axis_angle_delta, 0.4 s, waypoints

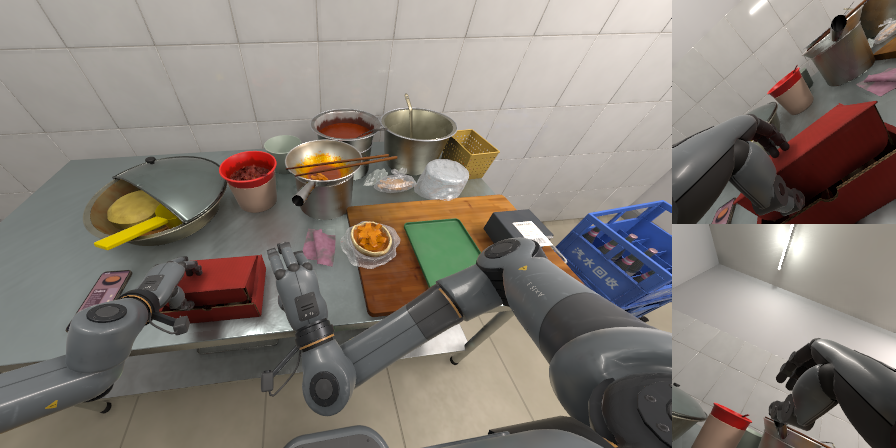R 426 59 223, 90 31 -30, 31 -1 95, 26, tips 17 25 124, 25 68 125, 6 68 124, -13 40 67. L 473 281 102, 32 -1 -95, -95 2 -32, 58, tips 17 -10 124, 27 -84 125, 6 -84 124, -13 -41 63. Base. Head -8 46. Camera 129 -11 626, 69 -10 -72, -14 -99 0

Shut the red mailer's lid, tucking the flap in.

right position: 0.1 0.0 0.0; rotation: -0.03 1.00 0.09 0.1; thumb: 0.0 0.0 0.0; index: 0.0 0.0 0.0; middle: 0.0 0.0 0.0; ring: 0.0 0.0 0.0
left position: -0.1 -0.1 0.0; rotation: 0.02 1.00 -0.02 17.5; gripper: 6.3; thumb: 0.0 0.3 0.0; index: 0.0 -0.3 0.0; middle: 0.0 -0.2 0.0; ring: 0.0 0.0 0.0
base: 0.0 0.0 0.0
